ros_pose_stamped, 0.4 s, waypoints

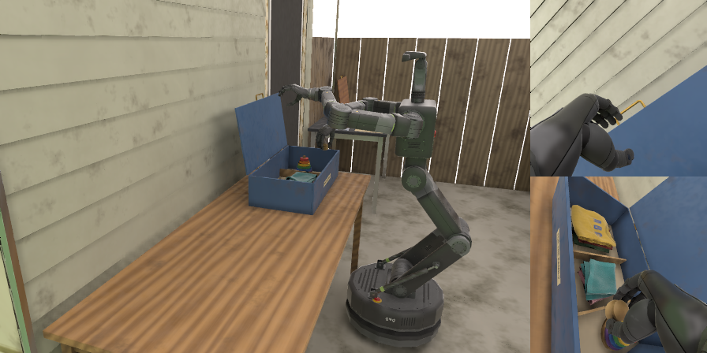R 459 -76 999, 10 -12 -99, 65 76 -3, 31, tips 15 24 124, 20 70 126, 4 70 125, -12 64 122, -27 66 109. L 656 74 1273, 79 0 -61, -61 0 -79, 50, tips 15 -14 125, 21 -79 125, 4 -79 125, -13 -80 121, -27 -82 109. Base. Camera -21 2176 1572, 33 -89 -31, -94 -35 1
right_pose: {position: {x: 0.4593, y: -0.0760, z: 0.9988}, orientation: {x: 0.343, y: 0.936, z: -0.039, w: 0.068}}
right_gripper: {position: 0.0305}
right_thumb: {thumb_x: 0.0153, thumb_y: 0.0243, thumb_z: 0.1244}
right_index: {index_x: 0.0203, index_y: 0.0697, index_z: 0.1255}
right_middle: {middle_x: 0.0042, middle_y: 0.0700, middle_z: 0.1250}
right_ring: {ring_x: -0.0120, ring_y: 0.0635, ring_z: 0.1216}
right_little: {little_x: -0.0271, little_y: 0.0659, little_z: 0.1094}
left_pose: {position: {x: 0.6558, y: 0.0742, z: 1.2725}, orientation: {x: -0.636, y: 0.635, z: -0.309, w: 0.312}}
left_gripper: {position: 0.0499}
left_thumb: {thumb_x: 0.0151, thumb_y: -0.0144, thumb_z: 0.1246}
left_index: {index_x: 0.0209, index_y: -0.0792, index_z: 0.1255}
left_middle: {middle_x: 0.0041, middle_y: -0.0794, middle_z: 0.1254}
left_ring: {ring_x: -0.0125, ring_y: -0.0802, ring_z: 0.1214}
left_little: {little_x: -0.0273, little_y: -0.0821, little_z: 0.1090}
base: {forward: 0.0000, left: 0.0000, turn_left: 0.000}

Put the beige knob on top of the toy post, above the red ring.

right_pose: {position: {x: 0.5207, y: -0.1122, z: 0.9912}, orientation: {x: 0.460, y: 0.884, z: -0.047, w: 0.066}}
right_gripper: {position: 0.0156}
right_thumb: {thumb_x: 0.0153, thumb_y: 0.0413, thumb_z: 0.1204}
right_index: {index_x: 0.0198, index_y: 0.0587, index_z: 0.1231}
right_middle: {middle_x: 0.0047, middle_y: 0.0644, middle_z: 0.1240}
right_ring: {ring_x: -0.0121, ring_y: 0.0635, ring_z: 0.1216}
right_little: {little_x: -0.0270, little_y: 0.0659, little_z: 0.1094}
left_pose: {position: {x: 0.6558, y: 0.0743, z: 1.2727}, orientation: {x: -0.636, y: 0.635, z: -0.309, w: 0.312}}
left_thumb: {thumb_x: 0.0153, thumb_y: -0.0146, thumb_z: 0.1246}
left_index: {index_x: 0.0209, index_y: -0.0788, index_z: 0.1255}
left_middle: {middle_x: 0.0041, middle_y: -0.0793, middle_z: 0.1254}
base: {forward: 0.0001, left: 0.0000, turn_left: 0.000}
